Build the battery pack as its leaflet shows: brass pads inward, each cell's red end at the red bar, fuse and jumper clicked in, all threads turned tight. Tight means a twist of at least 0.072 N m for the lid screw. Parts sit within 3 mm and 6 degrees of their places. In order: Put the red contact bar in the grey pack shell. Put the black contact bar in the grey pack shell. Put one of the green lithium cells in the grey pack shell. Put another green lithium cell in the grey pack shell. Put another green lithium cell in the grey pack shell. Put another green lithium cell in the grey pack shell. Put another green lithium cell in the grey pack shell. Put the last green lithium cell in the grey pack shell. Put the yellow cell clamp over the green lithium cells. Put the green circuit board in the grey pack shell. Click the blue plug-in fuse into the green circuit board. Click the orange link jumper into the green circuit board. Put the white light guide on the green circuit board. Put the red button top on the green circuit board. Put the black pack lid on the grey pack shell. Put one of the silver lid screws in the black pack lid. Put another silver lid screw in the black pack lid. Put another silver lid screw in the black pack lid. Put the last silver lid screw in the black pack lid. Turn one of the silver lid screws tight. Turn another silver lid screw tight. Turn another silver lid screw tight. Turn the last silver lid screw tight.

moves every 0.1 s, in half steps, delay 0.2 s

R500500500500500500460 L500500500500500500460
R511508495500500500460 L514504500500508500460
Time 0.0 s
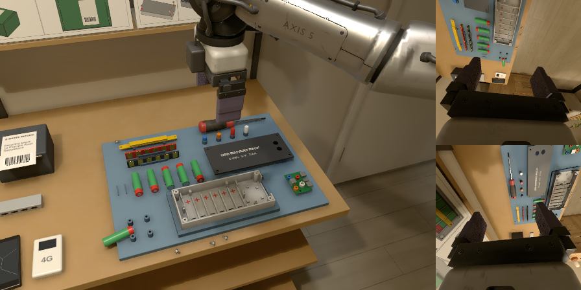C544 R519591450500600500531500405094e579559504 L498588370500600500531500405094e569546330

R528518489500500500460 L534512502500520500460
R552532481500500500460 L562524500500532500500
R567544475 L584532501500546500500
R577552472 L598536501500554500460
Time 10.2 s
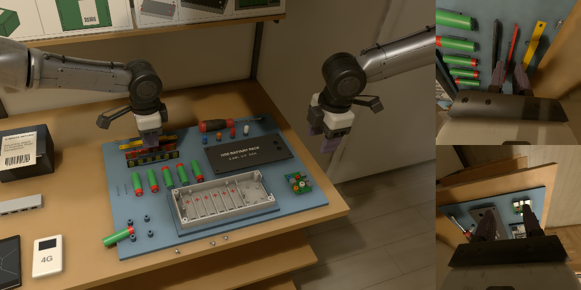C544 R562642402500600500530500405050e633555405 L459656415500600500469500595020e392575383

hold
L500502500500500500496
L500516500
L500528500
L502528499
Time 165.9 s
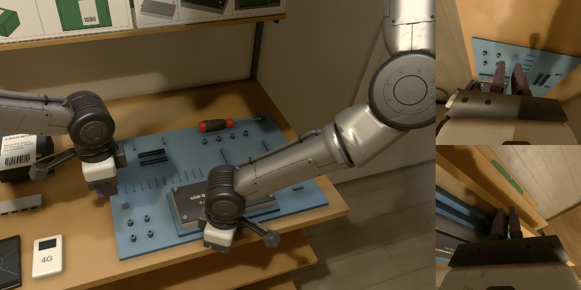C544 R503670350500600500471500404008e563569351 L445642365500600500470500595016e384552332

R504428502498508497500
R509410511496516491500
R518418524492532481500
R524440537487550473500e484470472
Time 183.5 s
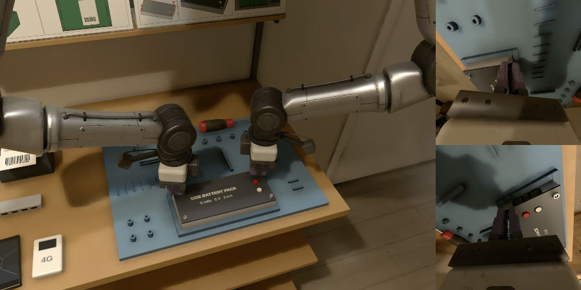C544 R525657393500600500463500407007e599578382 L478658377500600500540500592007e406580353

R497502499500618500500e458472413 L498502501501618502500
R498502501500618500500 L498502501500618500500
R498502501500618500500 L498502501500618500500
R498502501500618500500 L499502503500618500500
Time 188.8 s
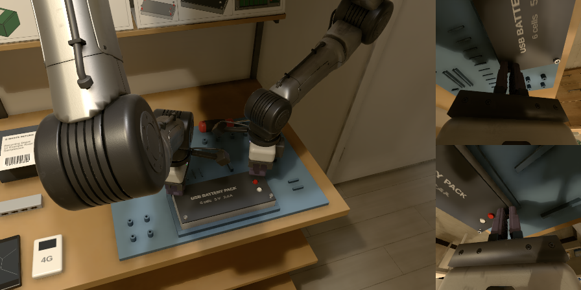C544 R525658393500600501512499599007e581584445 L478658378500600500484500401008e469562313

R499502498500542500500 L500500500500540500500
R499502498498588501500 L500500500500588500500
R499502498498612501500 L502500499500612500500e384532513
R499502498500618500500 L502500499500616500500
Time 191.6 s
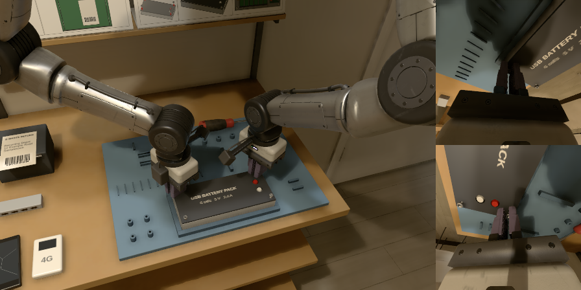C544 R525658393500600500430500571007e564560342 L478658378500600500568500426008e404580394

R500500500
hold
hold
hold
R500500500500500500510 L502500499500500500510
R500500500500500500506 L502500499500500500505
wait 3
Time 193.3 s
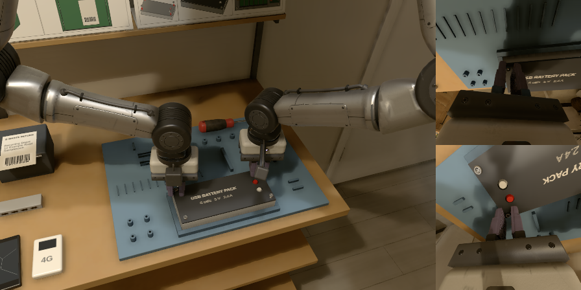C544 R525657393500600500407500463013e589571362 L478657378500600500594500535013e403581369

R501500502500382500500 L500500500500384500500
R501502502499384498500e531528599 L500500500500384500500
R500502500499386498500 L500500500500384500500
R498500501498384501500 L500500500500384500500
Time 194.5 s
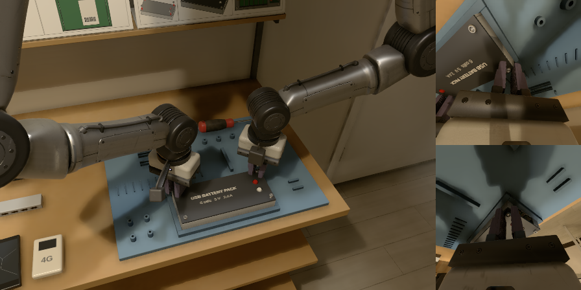C544 R525657392500600501598500482013e597584419 L478657378501600500402501521013e430573323

R500500500500384500500 L500500500500382500500
R499500498498384501500 L498500501500384500500
R500502500500382500500 L502500499500384500500e612470478
R500504500500384500487 L501504502501384502487
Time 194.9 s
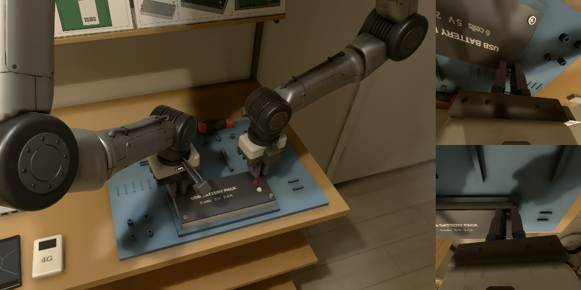C544 R525657393500600501576500565013e589584435 L478657378500600500423500437013e451567314

R498504501499416498500 L500504500501416502500
R499500503499462498500 L502500499500462500500
R499500498
L500500500
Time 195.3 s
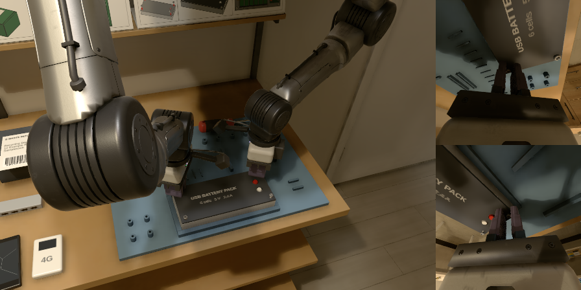C544 R525658393500600501514499599008e581584445 L478658377500600500483500401011e469562313

L500500500
hold
R499500498500532500500 L500500500500532500500e461510499
R499500498500580500500 L501500502500580500500
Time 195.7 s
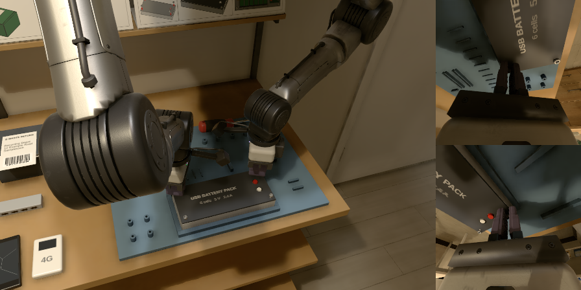C544 R525658393500600500516500599008e581584445 L478658378500600500481500402008e469562313

R499500498500608500500 L501500502500610500500
R499500498501616502500 L501500502500618500500e382532519
R499500498501618502500 L500500500502618499500
R499500498500620500500 L500500500502618499500
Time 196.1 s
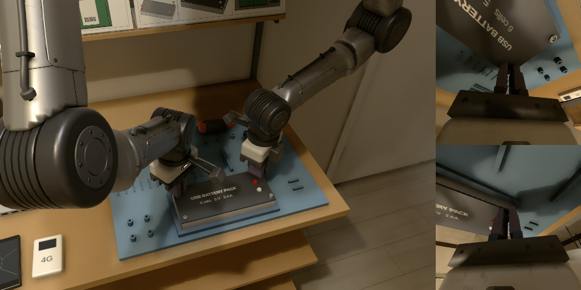C544 R525658393500600500575499566008e590584433 L478658378500600500422500437008e448568315

R499500498500618500500 L500500500500616500500
R499500498501618502500 L500500500500616500500
R500500500501618502500 L500500500501616502500
R500500500500618500500 L500500500501616502500e430520565
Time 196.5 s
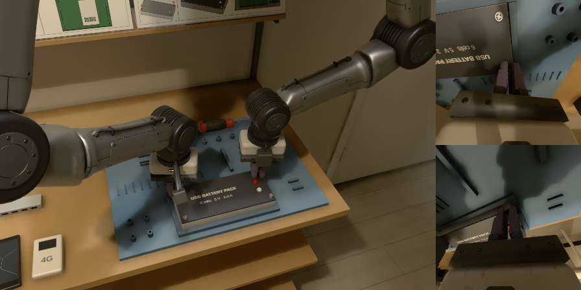C544 R525658393500600500598500482008e598583416 L478658378500600500402500522008e428573325

R500500500500618500500 L500500500500616500500
R500500500500618500500 L500500500500616500500
R500500500500618500500 L500500500501616502500
R500500500500618500500 L500500500501618502500
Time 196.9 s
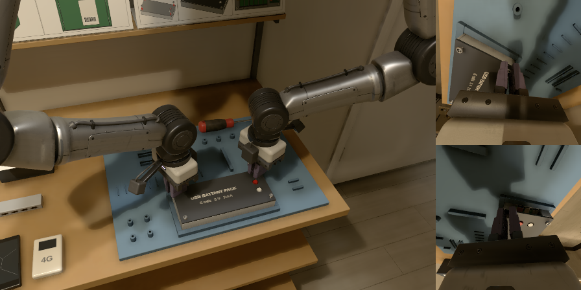C544 R525658393500600500548500412008e600581398 L478658378500600500456500590008e414577340

R500500500500618500500 L500500500500618500500
R500500500500616500500e481480415 L500500500500616500500
R499500498500616500500 L500500500501616502500
R499500498500616500500 L500500500501616502500
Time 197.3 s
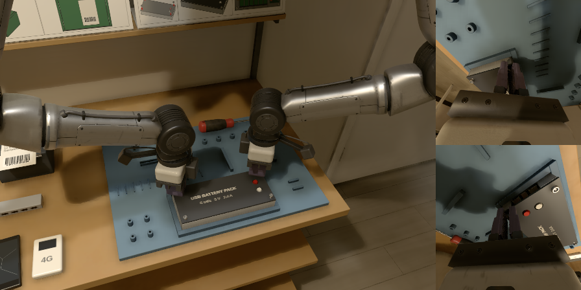C544 R525658393500600500460500408008e597577379 L478658378500600500543500590008e406580355

R499500498500618500500 L500500500500616500500
R499500498500616500500 L500500500500616500500e488504584
R499500498500616500500e435466421 L500500500500616500500
R499500498500618500500 L500500500500618500500
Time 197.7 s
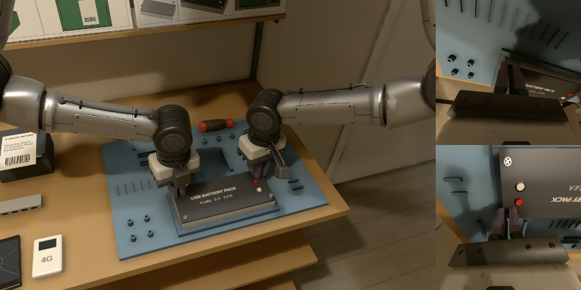C544 R525658393500600500401500484008e587570359 L478658378500600500599500512008e402581372

R499500498500616500500 L502500499500616500500
R500500500500616500500 L502500499501616502500
R499500498500586500500e427472461 L500500500500586500500
R499500498500538500500 L500500500500538500500
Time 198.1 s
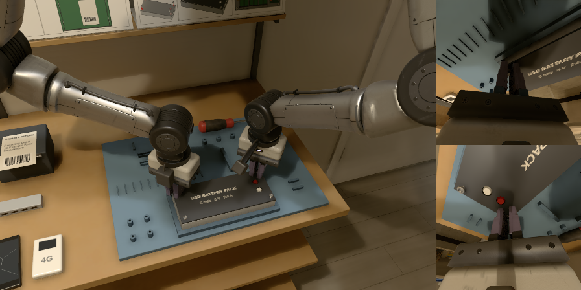C544 R525658393500600500424500565008e567561344 L478658378500600501574500432008e404580391

hold
hold
R500500500500500500510 L502500499500498500510
R500500500500500500505 L502500499500498500505
hold
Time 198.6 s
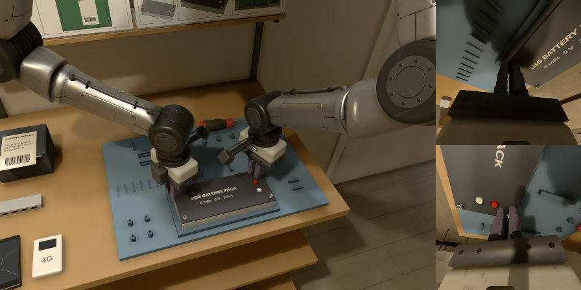C544 R525658393500600500430500572008e564560342 L478658378500600500568500426008e404580394

hold
R498498501500488500500 L500500500500490500500
R498496501500444500500 L500496500500446500500
R500494500500402500500 L500494500500402500500
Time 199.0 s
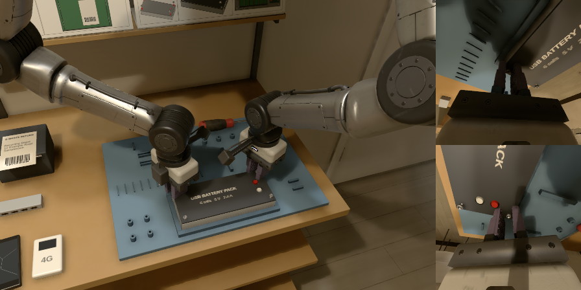C544 R525658393500600500429500571013e564560343 L478658377500600500569500427013e404580394

R502496499500386500500 L502496499500386500500
R500500500500384500500e590542577 L501498502500382500500
R498500501499384498500 L499500503500384500500
R501500502497384499500 L498500501500384500500
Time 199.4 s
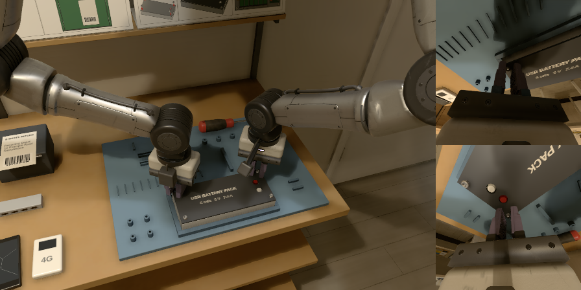C544 R525657393500600501400500506013e583568355 L478657377500600500600500491013e402581376

R500500500498384501500 L499500498502384499500
R500502500498382501500 L500502500502384499500
R500502500500382500500 L500500500500382500500
R501500502500384500500 L500500500500382500500
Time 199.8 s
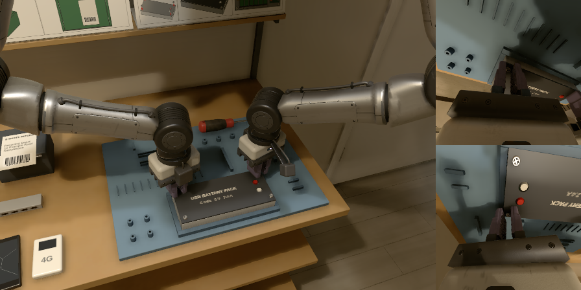C544 R525657393500600500433500426013e596575374 L478657377500600500570500572013e404580359

R500500500497384499500 L502500499500384500500
R500500500500384500500 L500500500500384500500
R498500501500384500500 L499500503500384500500e541488438
R500500500497384499500 L500500500500384500500
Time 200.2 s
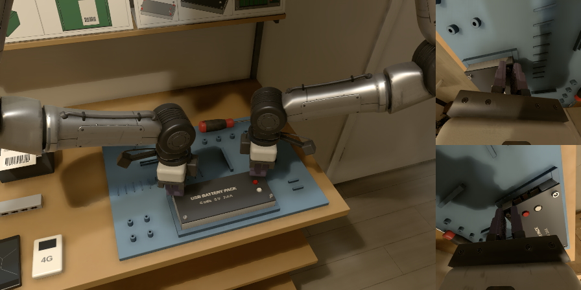C544 R525657393500600500516500401013e601580393 L478657377500600500487500599013e412578343

R498500501498382501500 L500500500500382500500
R500500500500384500500 L502500499500382500500
R500500500500384500500e479510585 L502500499500384500500e567482442
R498500501500382500500 L500500500500384500500
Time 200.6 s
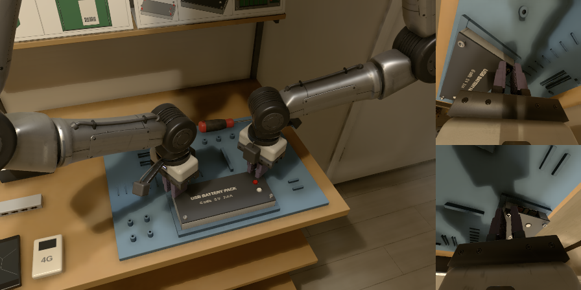C544 R525657393500600500587500451013e599583412 L478657378500600500415500552013e424574328

R499500503500384500500 L499498503501384502500
R499500498497384499500 L500498500501384502500
R499500498499384498500 L502500499500384500500e598472463
R498500501500384500500 L501500502502384499500
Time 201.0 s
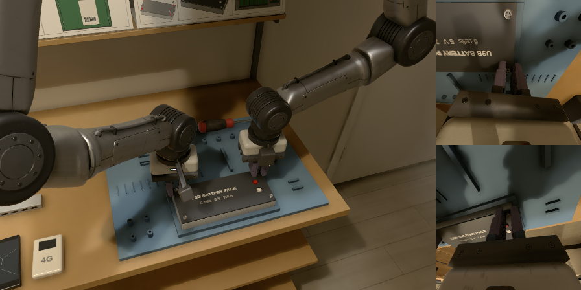C544 R525657393500600501593500537013e593584429 L478657378500600500406500466013e442569317

R498502501500384500500 L498502501500384500500
R500504500499394498487 L502504499500394500487e607472495
R501504502499438498500 L500504500501438502500
R498502501498480501500
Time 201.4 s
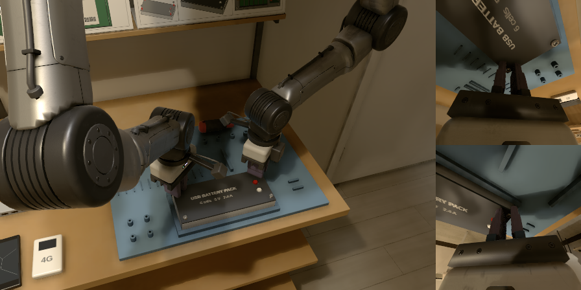C544 R525658393500600501521499598013e582584444 L478658377501600500476500403013e465563313

L500500500500498500500
hold
hold
hold
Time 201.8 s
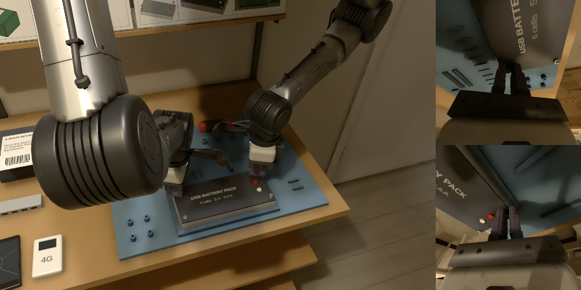C544 R525658393500600500512500599008e580583446 L478658377500600500485500401013e468562313

hold
R500500500500512500500 L500500500500512500500
R499500498500556500500 L500500500500556500500
R499500498500596500500 L500500500500598500500
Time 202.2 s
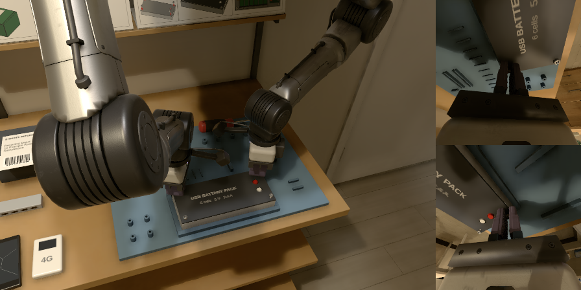C544 R525658393500600500514500599008e581583445 L478658378500600500483500401008e467563313

R499500498500614500500 L500500500500614500500e384532516
R499500498500618500500 L500500500500616500500
R499500498500618500500 L500500500500616500500
R499500498500616500500 L500500500500616500500
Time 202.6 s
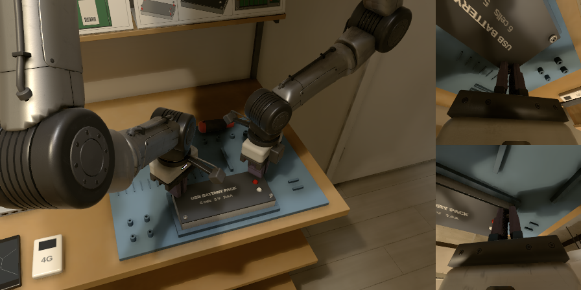C544 R525658393500600500583500556008e592584431 L478658378500600500416500446007e444569316

R499500498500618500500 L500500500500616500500e411526553
R499500498500618500500 L500500500501618502500
R499500498500618500500 L500500500501616502500
R499500498500618500500 L500500500500616500500
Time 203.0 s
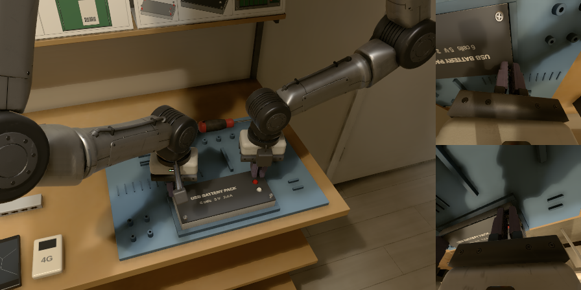C544 R525658393500600500598500482007e598583414 L478658378500600500402500522007e425574328

R499500498500618500500 L500500500500616500500
R499500498500618500500 L500500500500618500500
R499500498500616500500 L500500500500616500500
R499500498500616500500 L500500500500616500500e460512574
